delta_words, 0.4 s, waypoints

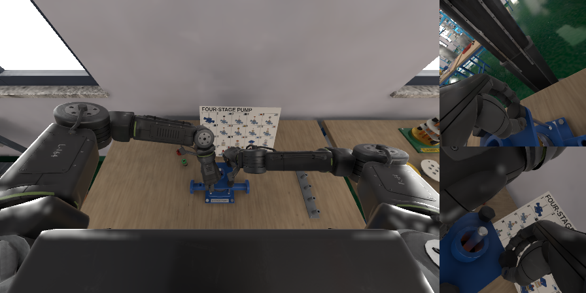R 43 563 275, 0 100 0, -51 0 86, 21, tips 9 22 104, 20 57 105, 5 56 105, -8 35 47, -18 35 42. L -44 565 191, 1 100 0, -26 0 96, 21, tips 14 -24 104, 20 -57 105, 6 -58 105, -8 -36 47, -18 -35 43. Base. Head 0 57. Camera 1589, 0 84 54, 100 0 0

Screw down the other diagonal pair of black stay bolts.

R left 1 down 1 near 1 ccw 23 close 1t500499500i500501500m500501500r500499500l501499500 L right 1 up 1 near 1 ccw 22 tipleft 1 close 2t500501500i500499500m500499500r500500500l500500500 B500500500
